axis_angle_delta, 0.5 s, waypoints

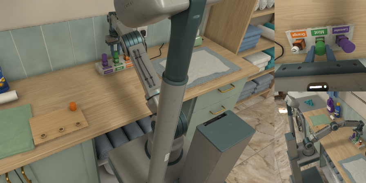R 742 -108 106, 0 0 -100, 2 100 0, 30. Base. Camera -323 397 778, 64 -41 -64, -51 -86 4

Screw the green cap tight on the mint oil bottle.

position: -0.1 -0.1 0.1; rotation: -0.76 0.64 0.11 0.4; gripper: 4.1
base: 0.0 0.0 0.0
